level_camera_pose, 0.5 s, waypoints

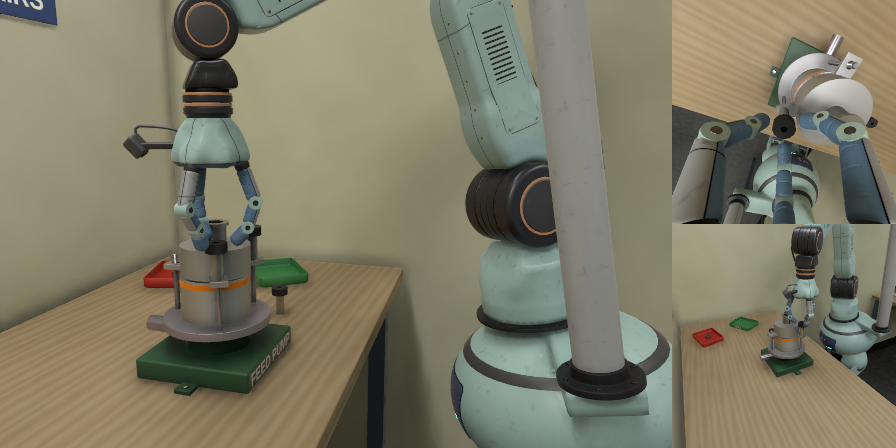R -156 151 655, 1 100 0, 39 -1 92, 39, tips 0 -27 147, 24 14 146, -23 14 147. Base. Camera 356, 0 20 98, 100 0 0
R461538414501600500539499592039t500500500i500500500m500500500 B500500500

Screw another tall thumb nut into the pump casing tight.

R461538414500600500429500570038i499499500m500500499
